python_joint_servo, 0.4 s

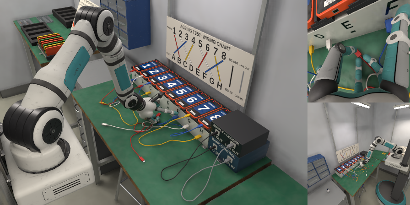R joints -34 55 107 -148 29 -21, 627 303 24, 69 16 -71, -65 -28 -70, 23, tips 0 -20 146, 108 -35 133, 12 17 146, -11 15 145, -109 -35 133. Torso joints 737. Base. Camera 34 -646 861, 43 71 -57, 85 -52 -1
arm.servo_j([-0.589, 0.957, 1.873, -2.591, 0.508, -0.360])
arm.gripper.move(0.023)
arm.move_thumb(0.000, -0.020, 0.146)
arm.move_index(0.108, -0.035, 0.133)
arm.move_middle(0.012, 0.017, 0.146)
arm.move_ring(-0.011, 0.015, 0.145)
arm.move_little(-0.109, -0.035, 0.133)
torso.move(0.737)
base.move(0.000, 0.000, 0.000)

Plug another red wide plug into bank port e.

arm.servo_j([-0.590, 0.969, 1.869, -2.594, 0.514, -0.355])
arm.gripper.move(0.014)
arm.move_thumb(0.000, -0.013, 0.145)
arm.move_index(0.111, -0.036, 0.131)
arm.move_middle(0.008, 0.011, 0.145)
arm.move_ring(-0.008, 0.011, 0.145)
arm.move_little(-0.111, -0.036, 0.131)
